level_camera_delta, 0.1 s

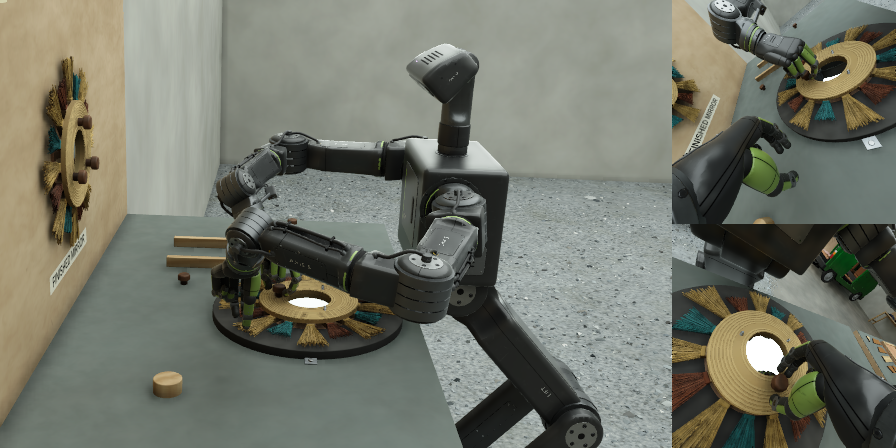R -81 675 1628, 0 100 0, 86 0 -51, 34, tips 15 23 125, 24 72 125, 6 71 125, -10 40 66, -22 39 60. L -130 638 1394, 0 100 0, 32 0 -95, 34, tips 15 -22 125, 24 -71 125, 6 -71 125, -10 -40 66, -21 -39 60. Base. Camera 1580, 2 31 95, 100 -6 0

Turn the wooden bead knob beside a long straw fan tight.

R500500499501442501501i500500500m500500500r500500500l501500499 L500499500500500500501t500500500i500501500m500500500r500500500l500500500
